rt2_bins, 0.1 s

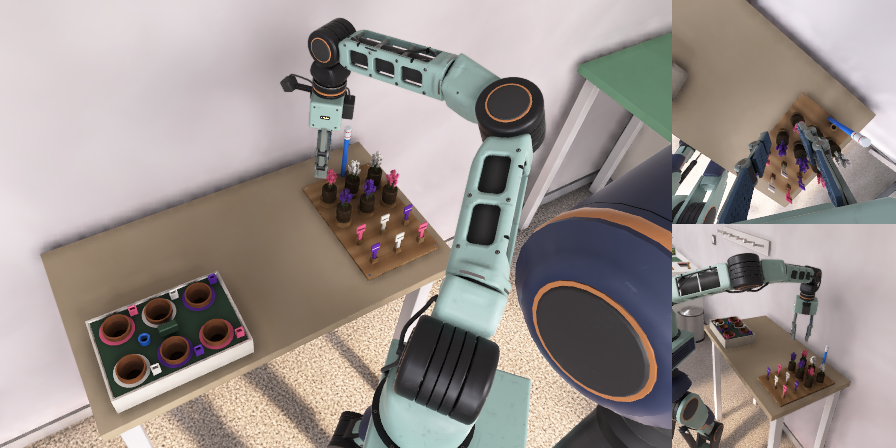R 333 -491 174, 1 1 -100, 18 -98 -1, 48. Base. Camera 117 355 1018, 13 -63 -77, -96 -28 7

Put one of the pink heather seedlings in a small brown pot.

0 125 121 125 128 128 127 166 128 128 128
